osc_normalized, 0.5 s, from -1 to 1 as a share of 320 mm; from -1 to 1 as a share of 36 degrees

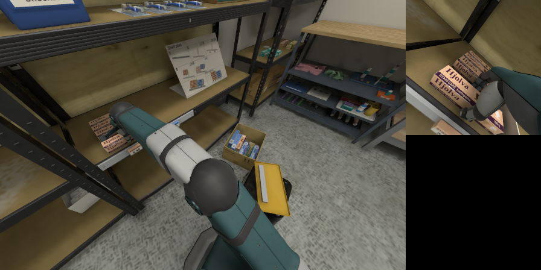R 129 750 658, -2 10 -99, 16 98 10, 54, tips 15 12 124, 21 81 125, 4 82 126. Base. Head 35 49. Camera 4 219 1128, 54 38 -75, 58 -81 0

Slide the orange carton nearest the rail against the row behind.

[0.001, -0.005, 0.049, 0.464, -0.086, 0.027, -0.13, 0.000, 0.000, 0.000, 0.000, 0.000, 0.000, 0.000, 0.000, 0.000, 0.000, 0.000, 0.000, 0.000, 0.000]
